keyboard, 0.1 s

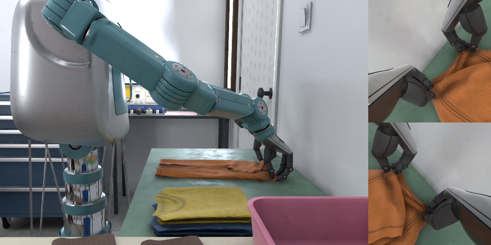R 282 301 920, -9 100 -1, 99 9 13, 1, tips 17 41 123, 21 57 125, 5 55 124. L 284 301 1075, -9 100 2, -98 -9 17, 0, tips 13 -44 122, 21 -56 125, 5 -49 122. Base. Camera 1097, 0 15 99, 100 -1 0

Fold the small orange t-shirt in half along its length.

R> r1 x1 L> r1
